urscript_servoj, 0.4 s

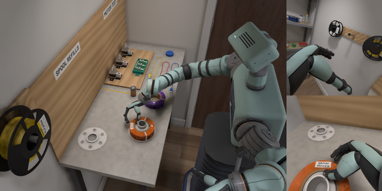R joints 60 30 -47 97 64 -76 111, 548 34 901, -10 66 -75, 97 -11 -22, 35, tips 12 14 104, 18 62 105, 4 63 105. L joints -57 53 101 141 102 -63 119, 275 475 1216, 85 -34 -41, -39 -92 -5, 81, tips 13 10 103, 18 -89 104, 3 -89 105. Torso joints 220. Base. Camera 315 813 1839, 16 -71 -68, -98 -22 0
servoj([1.0386, 0.5275, -0.8129, 1.6958, 1.1197, -1.3331, 1.9351]) # right
rq_move(143) # right
set_thumb([0.012, 0.014, 0.104]) # right
set_index([0.018, 0.062, 0.105]) # right
set_middle([0.004, 0.063, 0.105]) # right
servoj([-0.9970, 0.9273, 1.7678, 2.4632, 1.7827, -1.1078, 2.0741]) # left
rq_move(0) # left
set_thumb([0.013, 0.010, 0.103]) # left
set_index([0.018, -0.089, 0.104]) # left
set_middle([0.003, -0.089, 0.105]) # left
set_torso([0.220])
set_base([0.000, 0.000, 0.0000])

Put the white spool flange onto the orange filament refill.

servoj([1.0571, 0.5360, -0.8031, 1.6985, 1.1471, -1.3508, 1.9392]) # right
rq_move(146) # right
set_thumb([0.012, 0.015, 0.104]) # right
set_base([0.000, 0.000, 0.0003])
